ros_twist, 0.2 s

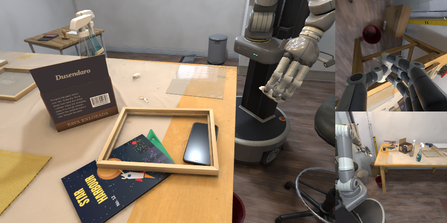R 512 479 898, 53 4 -85, 68 57 45, 6, tips 0 -21 174, 30 -3 175, 0 9 180, -30 0 176. Camera 1116 838 1279, -37 -71 -59, -87 49 -5

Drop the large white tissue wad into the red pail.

twist: {linear: {x: 0.034, y: 0.006, z: -0.236}, angular: {x: -0.20, y: -0.18, z: 0.34}}
gripper: {position: 0.000}
thumb: {thumb_x: 0.000, thumb_y: 0.000, thumb_z: 0.000}
index: {index_x: 0.000, index_y: 0.000, index_z: 0.000}
middle: {middle_x: 0.000, middle_y: 0.000, middle_z: 0.000}
ring: {ring_x: 0.000, ring_y: 0.000, ring_z: 0.000}
